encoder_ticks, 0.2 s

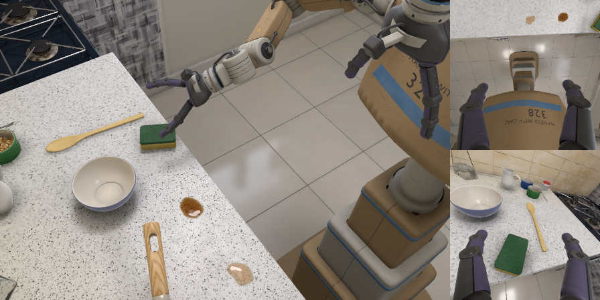R joints -10 61 -20 115 22 -50 135, 456 -507 1027, 83 -34 -44, -27 -94 22, 126, tips 0 -75 146, 0 74 147. L joints 165 -16 -126 74 -25 84 -59, 283 -27 1367, 0 0 -100, 0 -100 0, 126, tips 0 75 146, 0 -74 147. Torso joints 629. Camera 733 207 1805, -35 -51 -79, -83 56 1
1934,2738,1815,3355,2298,1485,3580,126,0,-75,146,0,74,147,3931,1865,613,2893,1767,3000,1376,126,0,75,146,0,-74,147,629

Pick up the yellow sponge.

1963,2675,1765,3362,2379,1415,3624,126,0,-74,146,0,74,147,3931,1864,614,2893,1767,2999,1376,126,0,75,146,0,-74,147,629
